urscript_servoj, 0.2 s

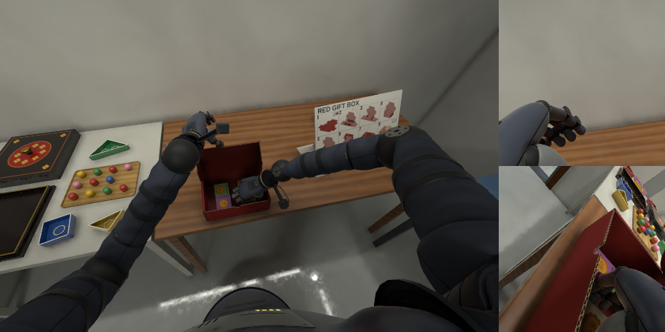R joints 74 29 -122 82 -56 16 105, 496 -63 797, 19 3 -98, -6 100 2, 76, tips 14 1 124, 20 91 125, 4 92 125, -13 93 122, -28 94 107. L joints 30 13 -38 114 -6 -71 68, 594 24 1079, 48 -42 -77, -88 -27 -39, 67, tips 15 -6 124, 21 -88 125, 4 -88 125, -13 -89 122, -27 -91 109. Torso joints 783. Base. Head -9 52. Camera 121 -11 1488, 62 -9 -78, -15 -99 0
servoj([1.2983, 0.5005, -2.1359, 1.4352, -0.9843, 0.2737, 1.8303]) # right
rq_move(54) # right
set_thumb([0.014, 0.001, 0.124]) # right
set_index([0.020, 0.091, 0.125]) # right
set_middle([0.004, 0.092, 0.125]) # right
set_ring([-0.013, 0.093, 0.122]) # right
set_little([-0.028, 0.094, 0.107]) # right
servoj([0.5230, 0.2348, -0.6653, 1.9924, -0.0993, -1.2402, 1.1790]) # left
rq_move(76) # left
set_thumb([0.015, -0.006, 0.124]) # left
set_index([0.021, -0.088, 0.125]) # left
set_middle([0.004, -0.088, 0.125]) # left
set_ring([-0.013, -0.089, 0.122]) # left
set_little([-0.027, -0.091, 0.109]) # left
set_torso([0.783])
set_base([0.000, 0.000, 0.0000])
set_head([-0.1497, 0.9013])

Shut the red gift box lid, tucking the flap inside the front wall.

servoj([1.2792, 0.4830, -2.1411, 1.4013, -0.9859, 0.2782, 1.8259]) # right
rq_move(57) # right
set_thumb([0.015, 0.002, 0.124]) # right
set_index([0.021, 0.092, 0.125]) # right
set_little([-0.028, 0.094, 0.108]) # right
servoj([0.4985, 0.2399, -0.6804, 2.0261, -0.1094, -1.2680, 1.1698]) # left
rq_move(74) # left
set_thumb([0.015, -0.005, 0.124]) # left
set_ring([-0.013, -0.088, 0.122]) # left
set_little([-0.028, -0.090, 0.109]) # left
set_torso([0.782])
set_head([-0.1470, 0.9014])
